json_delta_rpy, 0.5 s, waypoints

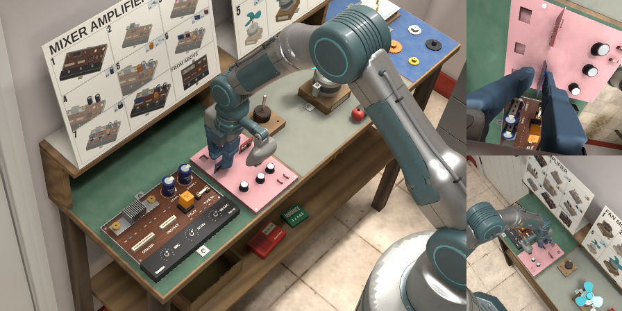R 610 -48 30, 0 -1 -100, -100 6 0, 19. Base. Camera -42 876 1429, 36 -52 -77, -76 -64 8

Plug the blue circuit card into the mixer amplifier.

{"arm": {"position": {"x": 2.3, "y": -0.8, "z": -16.4}, "rotation": {"roll": 0.0, "pitch": -0.1, "yaw": 0.0}}, "base": {"forward": -0.1, "left": 0.0, "turn_left": 0.0}}
